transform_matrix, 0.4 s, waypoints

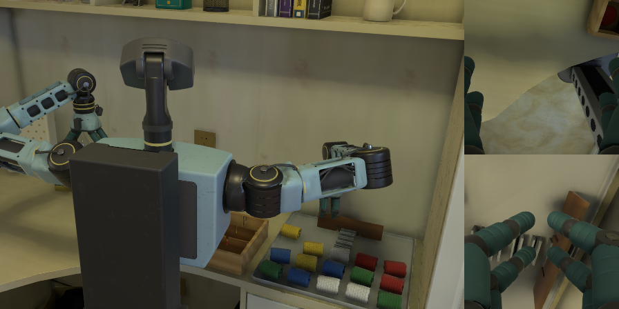R 539 -370 93, 13 2 -99, 98 13 13, 10, tips 19 -13 131, 19 13 131, -19 13 131, -19 -13 131. L 310 341 289, 0 0 -100, 0 -100 0, 112, tips 19 66 131, 19 -66 131, -19 -66 131, -19 66 131. Base. Camera -824 -389 808, 90 23 -37, 26 -97 3
right matrix: -0.136 0.982 0.132 0.539 0.991 0.134 0.019 -0.370 0.001 0.133 -0.991 0.093; gripper: 0.010; thumb: 0.019 -0.013 0.131; index: 0.019 0.013 0.131; middle: -0.019 0.013 0.131; ring: -0.019 -0.013 0.131
left matrix: 1.000 0.000 -0.001 0.310 0.000 -1.000 -0.001 0.341 -0.001 0.001 -1.000 0.289; gripper: 0.112; thumb: 0.019 0.066 0.131; index: 0.019 -0.066 0.131; middle: -0.019 -0.066 0.131; ring: -0.019 0.066 0.131
base: 0.000 0.000 0.000

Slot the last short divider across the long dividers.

right matrix: 0.141 0.980 0.138 0.572 0.990 -0.140 -0.018 -0.446 0.002 0.139 -0.990 0.089; thumb: 0.019 -0.012 0.131
left matrix: 1.000 0.000 -0.001 0.311 0.000 -1.000 0.000 0.341 -0.001 0.000 -1.000 0.289
